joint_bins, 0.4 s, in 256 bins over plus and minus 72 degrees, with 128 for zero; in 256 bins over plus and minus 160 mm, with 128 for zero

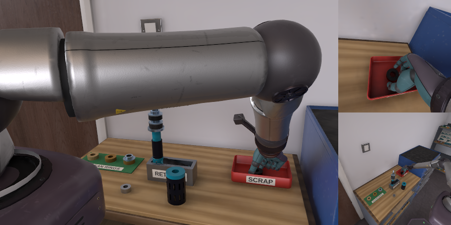R joints 58 90 49 62 117 -12 -152, 675 -288 33, 18 33 -93, 88 -47 0, 33, tips 14 14 124, 15 79 125, 7 43 69, -10 40 60, -22 40 54. Torso joints 787. Base. Camera -117 -279 466, 90 31 -30, 31 -95 -5

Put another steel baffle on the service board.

129 119 127 135 128 127 134 72 129 132 128 128 124 128 128 129 131 128 127 131 129 127 131 128 128 128 128
